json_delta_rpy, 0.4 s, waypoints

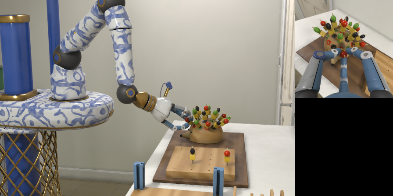R 558 -98 95, 77 44 -45, 37 -90 -25, 15, tips 0 -16 146, 13 6 146, -14 8 146. Base. Camera 765 -1654 503, -22 95 -20, 98 22 -1

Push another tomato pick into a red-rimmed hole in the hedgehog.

{"arm": {"position": {"x": 4.8, "y": 4.9, "z": -6.1}, "grip": 0.00, "thumb": {"thumb_x": 0.0, "thumb_y": 4.3, "thumb_z": -2.0}, "index": {"index_x": -3.2, "index_y": -1.6, "index_z": -1.0}, "middle": {"middle_x": 3.8, "middle_y": -4.3, "middle_z": -1.6}}, "base": {"forward": -0.1, "left": 0.0, "turn_left": 0.0}}
